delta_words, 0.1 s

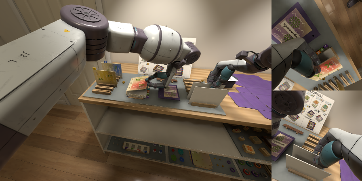R 391 290 426, -16 98 9, 19 -6 98, 4, tips 21 46 153, 30 70 155, 5 71 154. L 77 331 520, -93 29 21, -29 -96 5, 1, tips 21 -46 153, 30 -68 154, 5 -68 155. Base. Camera 414, 0 61 79, 100 0 0

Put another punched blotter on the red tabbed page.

R right 0 close 4t500503500i500495500m500495500 L right 0 open 1t500500499i500498500m500499500 B500500500
